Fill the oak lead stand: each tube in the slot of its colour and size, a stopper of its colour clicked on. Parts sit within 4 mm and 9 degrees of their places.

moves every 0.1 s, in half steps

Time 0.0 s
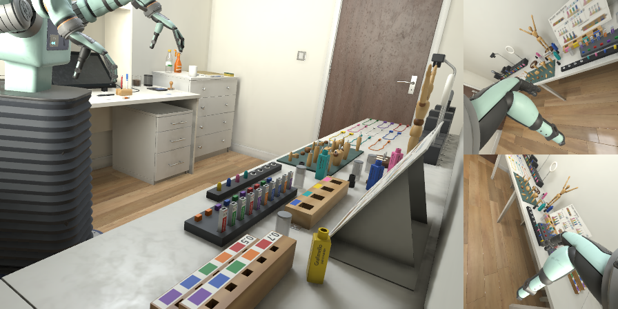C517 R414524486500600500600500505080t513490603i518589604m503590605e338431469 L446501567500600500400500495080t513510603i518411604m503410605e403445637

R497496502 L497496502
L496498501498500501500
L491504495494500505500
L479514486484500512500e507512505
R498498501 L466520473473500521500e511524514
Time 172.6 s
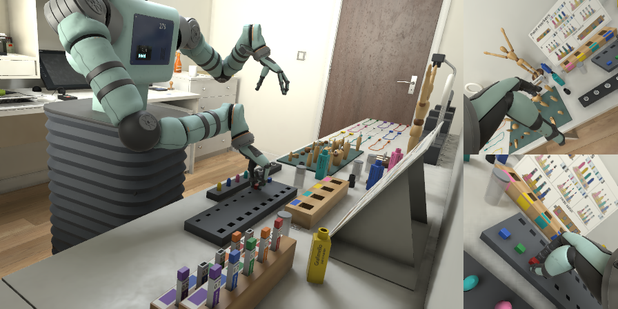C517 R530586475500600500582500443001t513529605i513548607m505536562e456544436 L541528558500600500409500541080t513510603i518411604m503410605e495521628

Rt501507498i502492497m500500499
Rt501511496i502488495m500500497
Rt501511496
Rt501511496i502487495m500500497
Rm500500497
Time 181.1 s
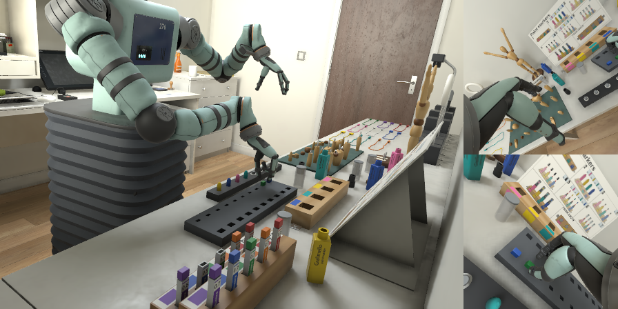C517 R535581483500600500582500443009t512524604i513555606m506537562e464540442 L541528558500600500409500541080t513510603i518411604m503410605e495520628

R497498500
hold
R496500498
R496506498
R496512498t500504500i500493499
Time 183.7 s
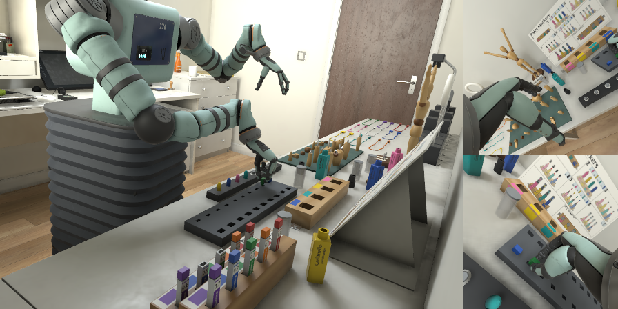C517 R534583482499600500582501443000t513530604i514547605m506538553e463541442 L541528558500600500409500541080t513510603i518411604m503410605e495520628

R482470438e481496446
R477472416e471494428
R474476403e462492423
R472480400502502499500e456488422
R472480400e455482424
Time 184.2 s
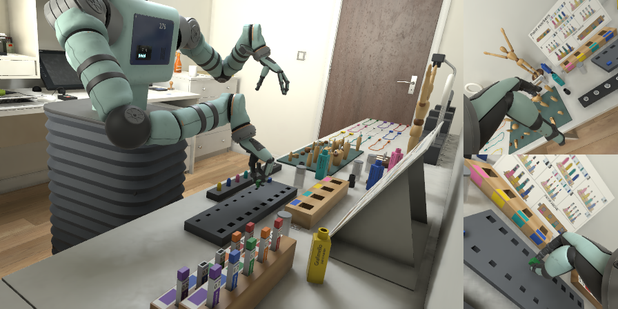C517 R528577458501600501582500443001t513530604i514547605m506538553e453539423 L541528558500600500409500541080t513510603i518411604m503410605e495521628

R472480400e453478428
R473478401e453472430
R473480399e451468434
R473480399e449466438
R473480399499502498500e448462444
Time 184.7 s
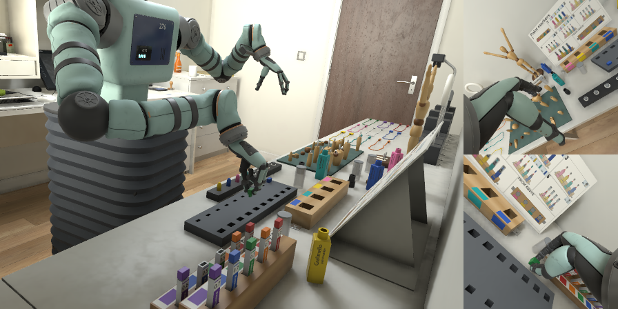C517 R521572430501600501582500443001t513530604i514547605m506538553e439532404 L541528558500600500409500541080t513510603i518411604m503410605e495521628

R472480400
R473480401
R473480401
R473480399
R472480400
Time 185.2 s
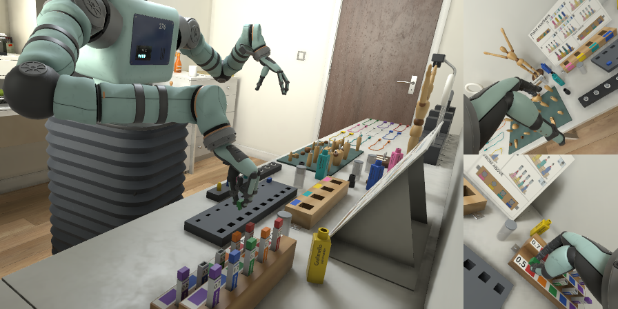C517 R514567403501600501582500442001t513530604i514547605m506538553e424520392 L541528558500600500409500541080t513510603i518411604m503410605e495521628

R473480401
R473480401500502500500
R473488401t502509497
R475498407
R481516431499500498500
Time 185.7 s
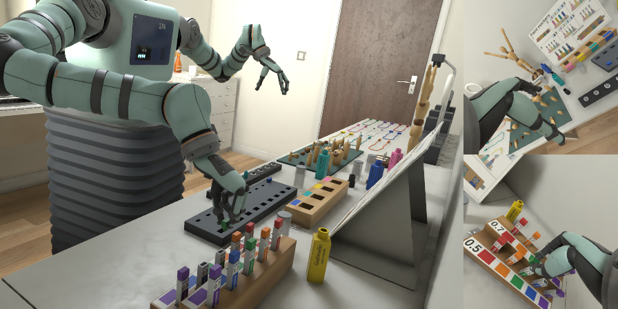C517 R507565377501600501581500442000t513530604i514547605m506538553e414510387 L541528558500600500409500541080t513510603i518411604m503410605e495521628

R488530459
R494526482
R498514497
R498504501
hold
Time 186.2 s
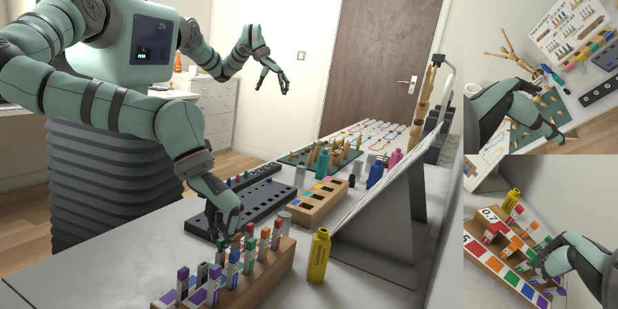C517 R506570373502600501581499442000t513530604i514547605m506538553e413512388 L541528558500600500409500541080t513510603i518411604m503410605e495521628

hold
R498496501502500499500
hold
R498498501
R500498503
R500500503
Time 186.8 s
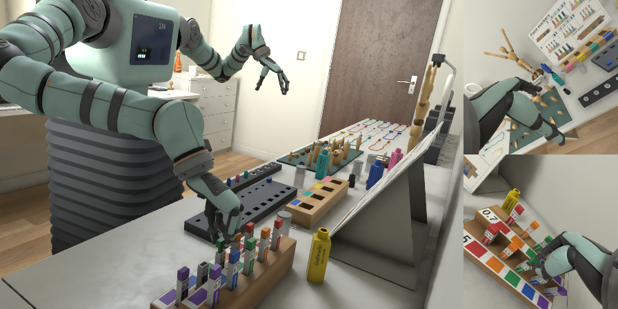C517 R506570373502600501581499442000t513530604i514547605m506538553e413512388 L541528558500600500409500541080t513510603i518411604m503410605e495521628

R500502503
R498504501
R498506501
R498504501
hold
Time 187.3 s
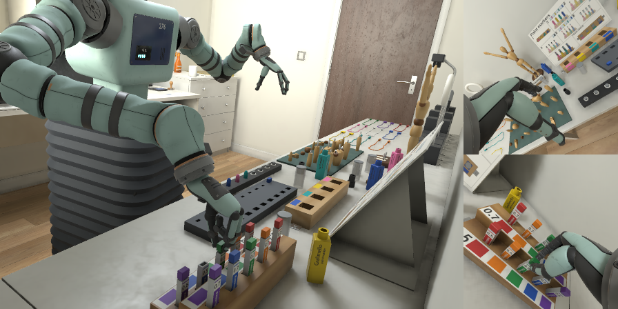C517 R506572373502600501581499442000t513530604i514547605m506538553e413513389 L541528558500600500409500541080t513510603i518411604m503410605e495521628

hold
R498498501t501507498i501493498
Rt500502499i500498499
Rt500499500i500501500
R497498500t500499500i500501500
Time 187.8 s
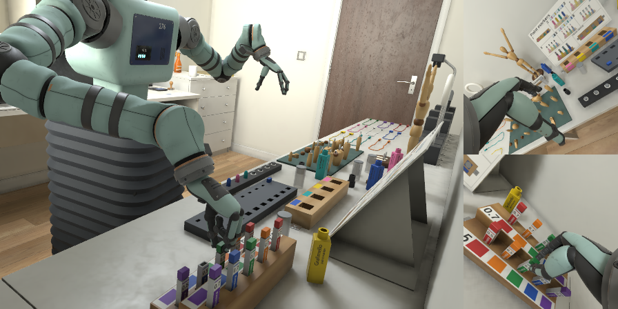C517 R506572373502600501581499442002t513528604i514549605m506538553e413514389 L541528558500600500409500541080t513510603i518411604m503410605e495521628

Rt500498500i500502500
Rt500498500i500502500
Rt500497500i500503500
Rm500499502
Rt500498500i499503500m500500505
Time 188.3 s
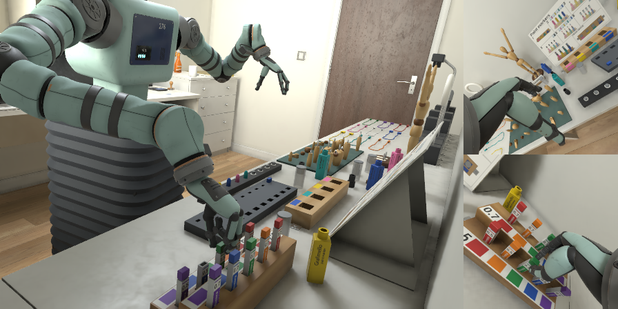C517 R506573373502600501581499442007t513525604i514552605m506537554e413514389 L541528558500600500409500541080t513510603i518411604m503410605e495521628

hold
Ri499502500m500500503
Rm499500502
R498494501
R498486501m500500502
R501476507m500500502
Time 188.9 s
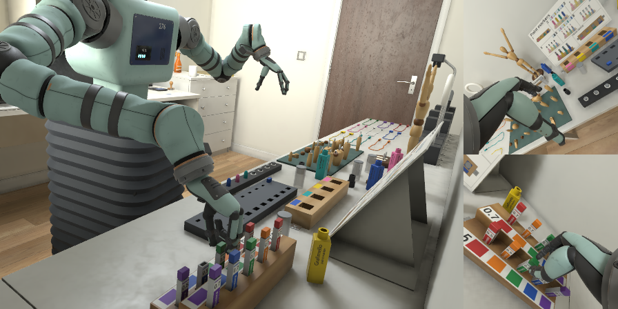C517 R506572373502600501581499442009t513525604i513555605m505537559e413513388 L541528558500600500409500541080t513510603i518411604m503410605e495521628

R506468531e509486495
R516466559m500500502
R523482584
R527498601
R529506607m500499501
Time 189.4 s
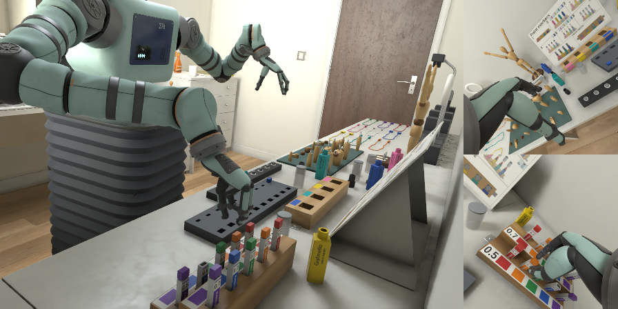C517 R511567390502600501581499442009t513524604i513555605m505537561e418515389 L541528558500600500409500541080t513510603i518411604m503410605e495521628

R528508606498498501500
R529508604
R528510606
R528510606
R528510606e562536546
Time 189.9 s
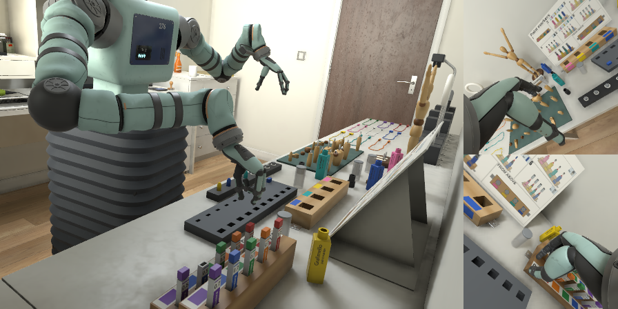C517 R519570419501600500582499442008t513524604i513555605m505536562e432527399 L541528558500600500409500541080t513510603i518411604m503410605e495521628

R528510606
R528510606501498502500
R528510606
R529508604e561526567
R529510604e559520571
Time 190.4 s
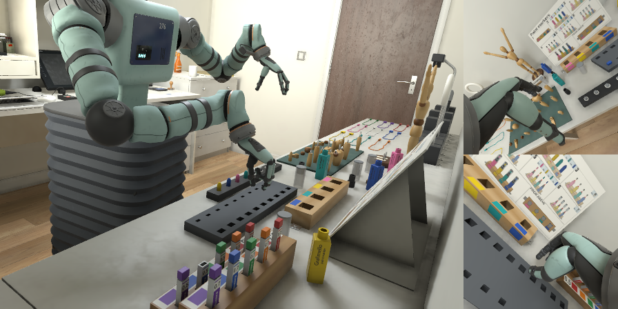C517 R528574448500600500582500443008t513524604i513555605m505536562e449536415 L541528558500600500409500541080t513510603i518411604m503410605e495521628

R526510604e554516577
R526508604e550512580
R526508604500498500500e550506583
R526510604e547500585
R527510599e540492583
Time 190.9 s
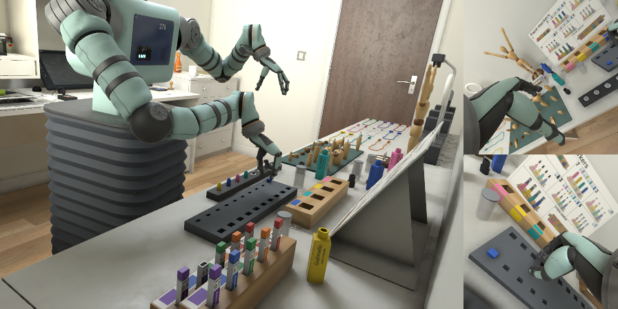C517 R536577477500600500582500443008t513524604i513555605m505536562e464539438 L541528558500600500409500541080t513510603i518411604m503410605e495520628

R520512581e532488569
R513514558
R506512531
R501508507
hold
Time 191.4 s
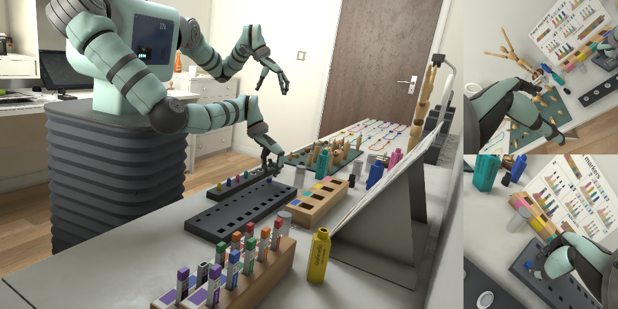C517 R540581491500600500582500443008t513524604i513555605m505536562e469537450 L541528558500600500409500541080t513510603i518411604m503410605e495520628

hold
hold
hold
R497504500
R497512500t500502500i500498500
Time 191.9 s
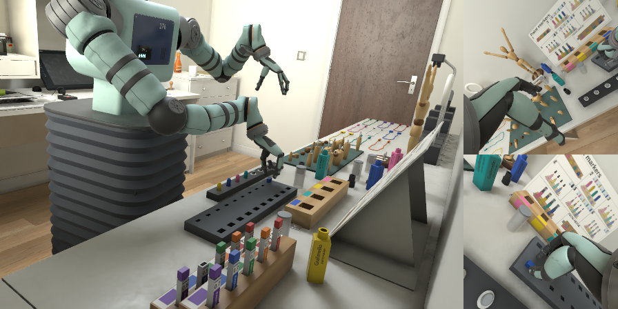C517 R540582491500600500583500444008t513524604i513555605m505536562e469537450 L541528558500600500409500541080t513510603i518411604m503410605e495520628

R496516498t500504500i500496500
R496516498i500496500
R497510500t500504500i500495500
R497504500t500503500i501495500
Rt500503500i501495500
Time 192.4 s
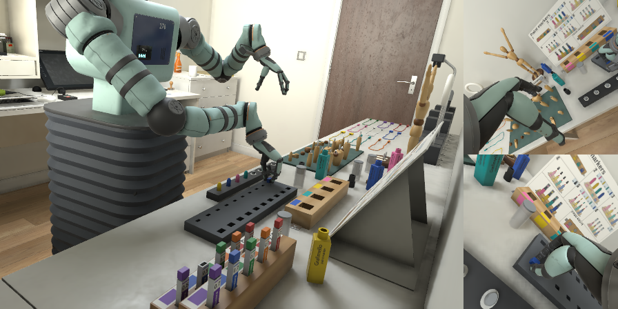C517 R540586491500600500583500444001t513529604i513549606m505536562e468538450 L541528558500600500409500541080t513510603i518411604m503410605e495520628

Rt500501499i500498499
Rt501505498i501495498m500500499
Rt501509497i501491496m500500497
Rt501510497i502490497
R497498500m500500497
R497496500m500500497
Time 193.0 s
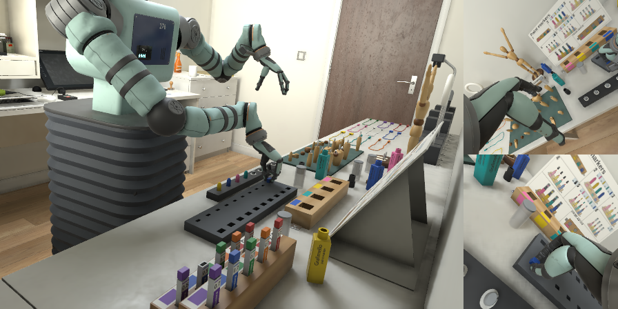C517 R540586491500600500582500443000t513530604i514548605m505536559e468538450 L541528558500600500409500541080t513510603i518411604m503410605e495520628

R497486500
R497476492i501491496m500500497
R488470466
R478468436e480504439
R471472411m500500498e471504421
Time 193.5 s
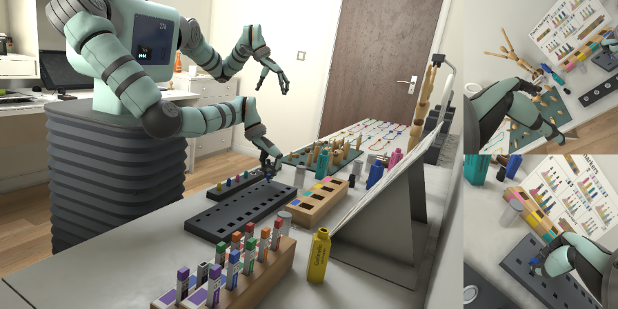C517 R538580484500600500583500444000t513530604i514548605m506537556e465539443 L541528559500600500409500541080t513510603i518411604m503410605e495520628

R466478399e461504416
R465482395e454500416
R465482395500502500500m500501498e453492418
R465480395e450486420
R465480395e446480423
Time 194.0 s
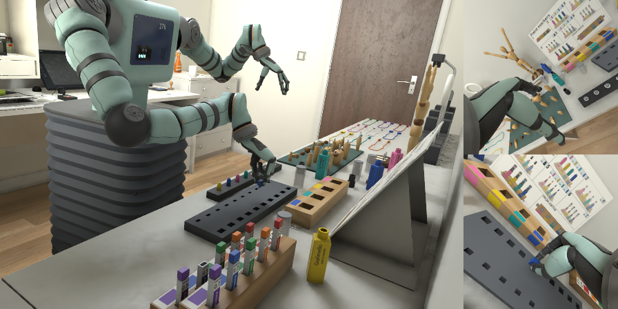C517 R529575456501600501582500443000t513530604i514548605m506537553e452538420 L541528558500600500409500541080t513510603i518411604m503410605e495521628

R465482395e444474427
R465482395499502498500e443468431
R465482395e441464435
R465482395
R465482395
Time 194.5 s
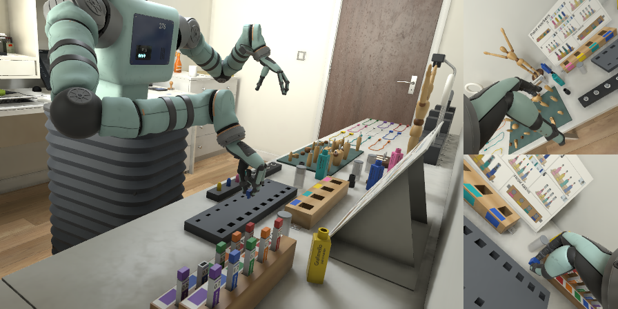C517 R519571427502600501582499442000t513530604i514548605m506538553e435529401 L541528558500600500409500541080t513510603i518411604m503410605e495521628

R467480396500502500500
R467482396
R467482396
R465480395
R465480395500502500500
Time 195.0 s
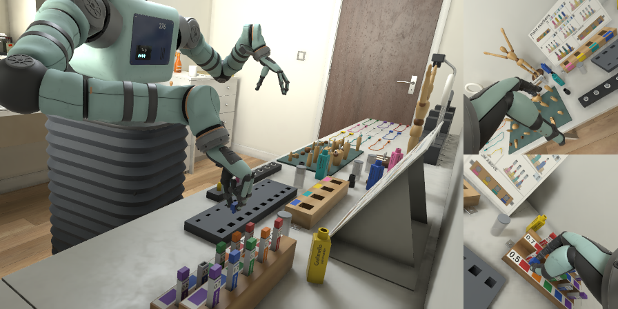C517 R510567398502600501581499442000t513530604i514548605m506538553e419517390 L541528558500600500409500541080t513510603i518411604m503410605e495521628

R467482396e457448478
R467484396
R467488396499502498500
R467498401
R474516426
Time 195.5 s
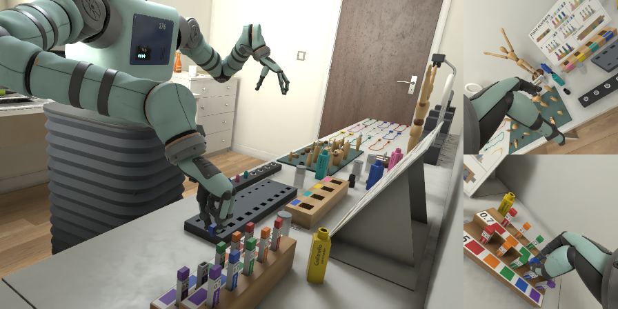C517 R501564370502600501581499441000t513530604i514548605m506538553e408505386 L541528558500600500409500541080t513510603i518411604m503410605e495521628

R484530457
R491528482500500500500
R496516495
R500504503
hold
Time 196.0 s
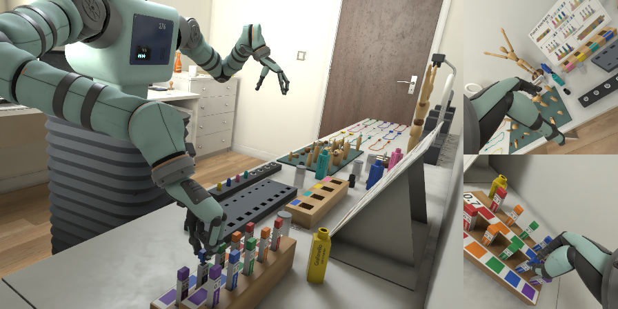C517 R499570364502600501581499441000t513530604i514548605m506538553e408507387 L541528558500600500409500541080t513510603i518411604m503410605e495521628

hold
Rt502510497i501492497
hold
hold
hold
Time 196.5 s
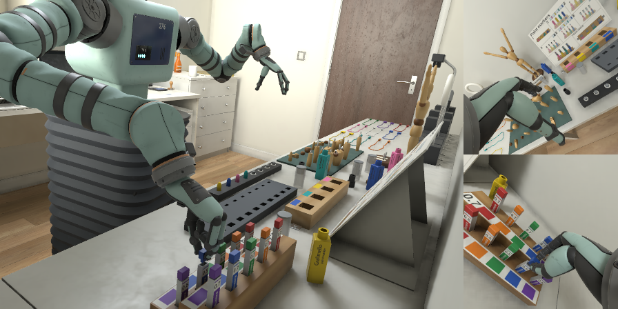C517 R499570364502600501581499441000t514530604i513548605m506538553e408507387 L541528558500600500409500541080t513510603i518411604m503410605e495521628

R500496503
hold
hold
hold
R497500500
R497502500
